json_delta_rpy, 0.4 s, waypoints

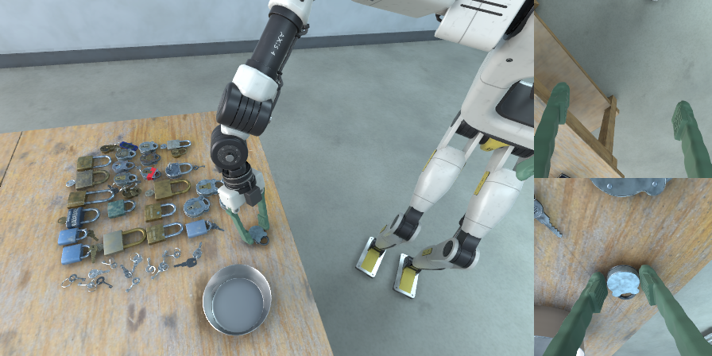R 596 -513 22, 8 33 -94, -97 22 0, 41. L 430 -58 344, 0 0 -100, 0 100 0, 124. Camera 896 -347 655, -57 -28 -78, -51 86 6

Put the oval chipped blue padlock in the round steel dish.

{"right": {"position": {"x": 0.0, "y": 0.0, "z": -0.1}, "grip": 0.23}, "left": {"position": {"x": -0.1, "y": -0.1, "z": 0.0}}}
